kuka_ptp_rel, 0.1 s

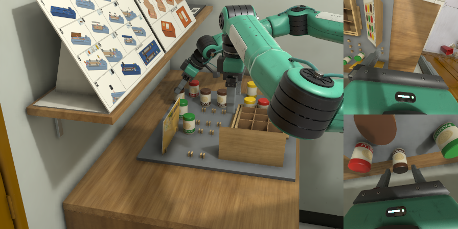R joints 91 42 -104 72 -105 50 -142, 822 -344 85, 53 0 -85, 0 100 0, 60. L joints 107 39 -89 105 -75 98 -112, 543 154 280, 0 0 -100, 0 100 0, 110. Torso joints 641. Base. Camera 425 1140 723, 25 -86 -44, -96 -27 -2

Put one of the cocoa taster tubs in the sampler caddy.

R: PTP_REL {A1 -0.23, A2 -0.16, A3 0.02, A4 -0.41, A5 0.05, A6 -0.22, A7 -0.20}
